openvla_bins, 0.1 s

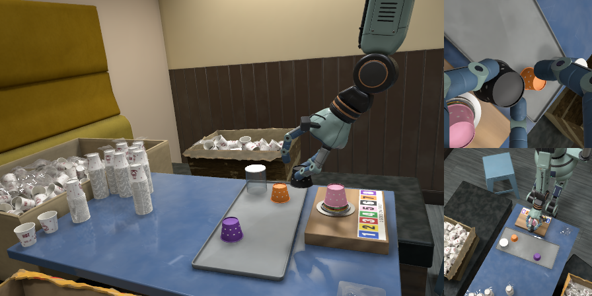R 170 40 759, -48 72 49, -2 -57 82, 40, tips 0 -29 146, 23 13 145, -25 15 146. Camera 419, -10 -95 -29

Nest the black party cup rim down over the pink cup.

143 127 127 128 129 128 69 128 128 128 128 128 128 128 128 128
